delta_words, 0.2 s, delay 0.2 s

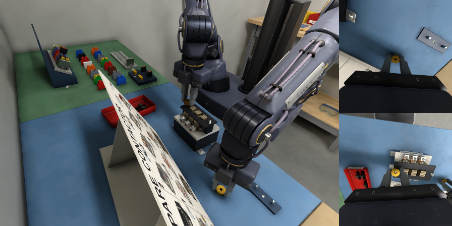R 80 361 544, 0 100 0, 70 0 -71, 23. L 158 458 282, 0 100 0, 81 0 -58, 23. Camera 479, 3 61 79, 100 -5 0

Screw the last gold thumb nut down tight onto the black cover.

R near 1 cw 56 close 4 L down 1 close 4
